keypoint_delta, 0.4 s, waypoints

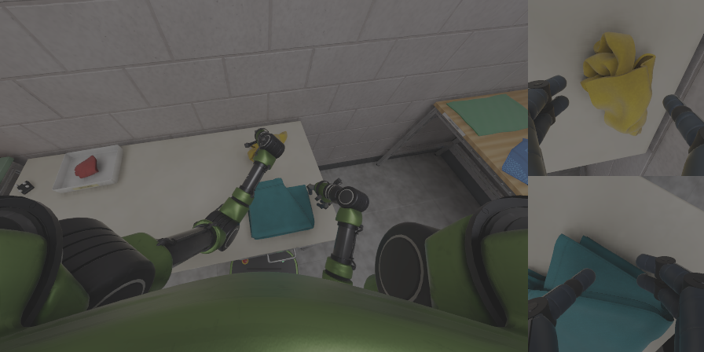R 234 750 286, -2 99 16, 66 13 -74, 43, tips 0 -30 145, 12 29 147, -12 29 147. L -19 711 541, -11 93 34, -32 -36 88, 100, tips 0 59 146, 12 -58 147, -12 -58 147. Base. Head 0 62. Camera 1645, 0 88 47, 100 0 0

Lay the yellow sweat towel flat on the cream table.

R500500501498500502503500495t500500500i500499500m500499500 L543510479514488513491500521t500500500i500500500m500499500 B500500500
